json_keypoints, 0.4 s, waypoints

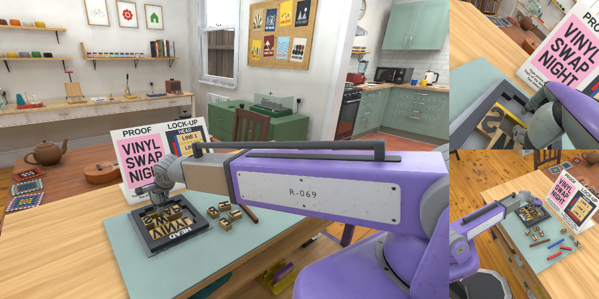R 669 308 43, -2 -1 -100, 99 16 -2, 7, tips 15 30 121, 15 68 123, 6 37 83, -9 31 75, -18 32 67. Base. Camera -33 394 550, 83 -41 -38, -43 -90 1
{"arm": {"points": [671.5, 309.3, 163.4, 655.5, 306.2, 43.7, 682.4, 310.5, 43.1], "thumb": [15.3, 30.0, 121.4], "index": [15.3, 67.8, 122.9], "middle": [6.3, 36.5, 82.5], "ring": [-8.6, 31.4, 74.7], "little": [-18.1, 31.6, 66.9]}, "base": [0.0, 0.0, 0.000]}

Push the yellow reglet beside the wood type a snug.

{"arm": {"points": [671.6, 309.2, 174.1, 655.8, 306.1, 54.4, 682.6, 310.4, 53.9], "thumb": [15.4, 28.8, 121.5], "index": [15.4, 66.5, 122.9], "middle": [6.3, 36.5, 86.5], "ring": [-8.5, 31.5, 78.0], "little": [-18.3, 32.2, 70.2]}, "base": [0.2, 0.0, 0.000]}
